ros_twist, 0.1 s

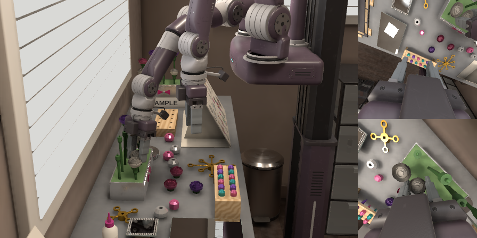R 447 243 115, 12 16 -98, 79 -62 0, 40. L 269 359 269, -1 -1 -100, 25 -97 1, 51. Base. Camera 249 1563 741, 5 -93 -35, -100 -5 0

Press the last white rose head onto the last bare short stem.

right_twist: {linear: {x: 0.000, y: 0.000, z: 0.000}, angular: {x: 0.00, y: 0.00, z: 0.00}}
right_gripper: {position: 0.030}
left_twist: {linear: {x: 0.000, y: 0.000, z: 0.000}, angular: {x: 0.00, y: 0.00, z: 0.00}}
left_gripper: {position: 0.051}
cmd_vel: {linear: {x: 0.000, y: 0.000}, angular: {z: 0.00}}
